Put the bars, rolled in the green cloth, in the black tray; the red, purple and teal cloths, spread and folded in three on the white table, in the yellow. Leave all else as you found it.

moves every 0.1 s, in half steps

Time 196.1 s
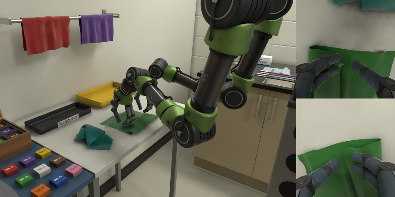C522 R496627534496600503577505436020t500481646i512518647m488518647e592592494 L473628499496600503416495554020t500519646i512482647m488482646e536591417

R467502519496498493500t500496500i500504500m500504500 L468502521496500493500t500504500i500496500m500496500
R464504519495498494500i500503500 L465502521496500495500
R467504519497498497500t500496500i500504500m500504500 L467502522497500497500t500505500i500495500m500496500
R468502518499498498500 L468500521
R470502517500498500500t500495500i500505500m500505500 L470498520500502500500t500504500i500495500m500495500
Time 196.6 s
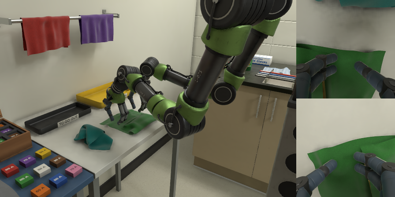C522 R488628539500600500578500438031t500476645i512523647m488523647e582589498 L465629504500600500416500554031t500525645i512477647m488477647e529588425

R471502516500498500500 L471500518t500503500
R473502514t500495500i500505500m500505500 L471500518500502500500t500504500i500496500m500495500
R475500513501498502500t500497500m500503500 L473500517
R478500511t500496500i500504500m500504500 L477498513t500504500i500496500m500496500
R485500507 L485498510t500503500
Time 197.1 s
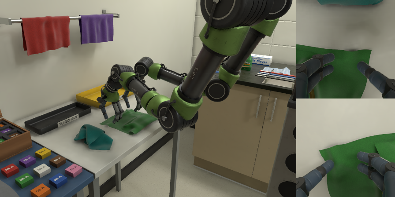C522 R482629542500600500579500439042t500470645i512529647m488529647e576587501 L459629508500600500416500555041t500530645i512472647m488471647e524585430

R491498505 L492498506
hold
L500500500500502500500
hold
hold
